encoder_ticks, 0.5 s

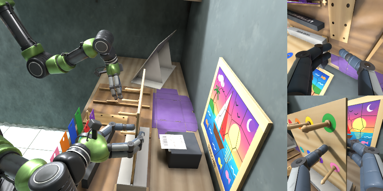R joints 41 20 87 94 -105 17, 636 -394 228, 91 41 0, 41 -91 0, 30, tips 0 -25 145, 12 23 146, -12 23 146. L joints -23 26 99 -17 -109 -81, 611 -24 127, 21 -50 -84, 26 86 -45, 17, tips 0 17 146, 12 -16 147, -12 -16 147. Torso joints 585. Base. Camera 565 -845 614, 16 85 -50, 99 -13 9
2514,2275,3036,3123,856,2247,30,0,-25,145,12,23,146,-12,23,146,1791,2339,3171,1854,809,1131,17,0,17,146,12,-16,147,-12,-16,147,585,0,0,2048

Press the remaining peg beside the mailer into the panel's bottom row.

2514,2276,3034,3122,856,2246,30,0,-25,145,12,23,146,-12,22,146,1763,2295,3115,1542,776,1023,17,0,17,145,12,-16,147,-12,-16,147,586,0,0,2048
